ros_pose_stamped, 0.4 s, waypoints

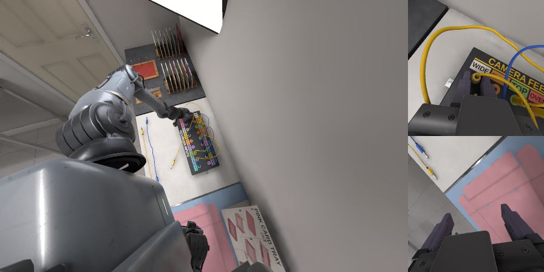R 39 -54 228, -22 17 -96, 78 -57 -28, 94. L 337 579 75, 62 12 -78, 20 -98 0, 23. Head 64 68. Camera 185 51 993, 16 34 -93, 90 -44 0
right_pose: {position: {x: 0.0389, y: -0.0543, z: 0.2279}, orientation: {x: -0.883, y: -0.449, z: 0.062, w: 0.127}}
right_gripper: {position: 0.0940}
left_pose: {position: {x: 0.3371, y: 0.5787, z: 0.0755}, orientation: {x: -0.938, y: -0.093, z: -0.332, w: 0.032}}
left_gripper: {position: 0.0226}
head: {pan: 1.117, tilt: 1.187}

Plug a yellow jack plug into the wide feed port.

right_pose: {position: {x: 0.0390, y: -0.0543, z: 0.2277}, orientation: {x: -0.882, y: -0.449, z: 0.062, w: 0.127}}
left_pose: {position: {x: 0.2970, y: 0.5697, z: 0.1234}, orientation: {x: -0.943, y: -0.094, z: -0.318, w: 0.032}}
left_gripper: {position: 0.0227}
